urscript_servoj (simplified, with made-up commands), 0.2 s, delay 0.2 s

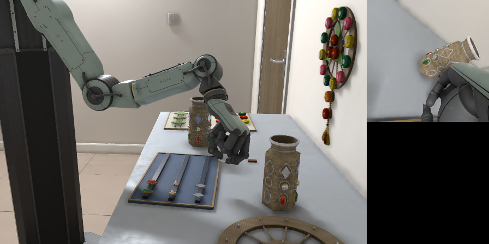R joints -43 27 84 -30 -87 16, 597 347 66, 2 -34 -94, 96 25 -7, 3, tips 22 40 129, 24 70 131, 8 54 76, -14 51 68. Torso joints 644. Camera 1261 -188 431, -82 50 -29, 52 85 1
servoj([-0.7547, 0.4644, 1.4696, -0.5182, -1.5236, 0.2863])
rq_move(248)
set_thumb([0.022, 0.040, 0.129])
set_index([0.024, 0.070, 0.131])
set_middle([0.008, 0.054, 0.076])
set_ring([-0.014, 0.051, 0.068])
set_torso([0.644])

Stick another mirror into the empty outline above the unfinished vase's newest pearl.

servoj([-0.8154, 0.5589, 1.3035, -0.6409, -1.4699, 0.1015])
rq_move(255)
set_thumb([0.023, 0.047, 0.126])
set_index([0.025, 0.064, 0.128])
set_ring([-0.014, 0.050, 0.068])
